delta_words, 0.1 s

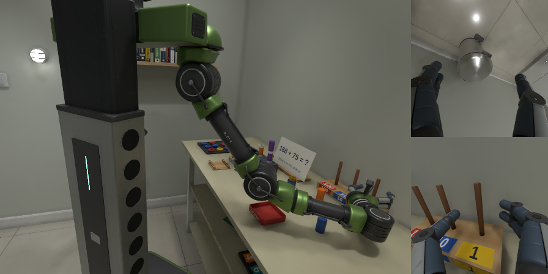R 655 413 733, 80 1 60, 60 0 -80, 71, tips 0 -45 146, 12 44 147, -12 44 147. L -543 648 1429, -30 95 -1, -67 -21 -71, 126, tips 0 75 145, 12 -74 147, -12 -74 147. Base. Camera 1292, 2 30 95, 100 -5 0

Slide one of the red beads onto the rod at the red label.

R left 31 up 33 near 10 tipnear 2 tipright 4 open 1t500500500m500500500 L right 0 tipaway 0
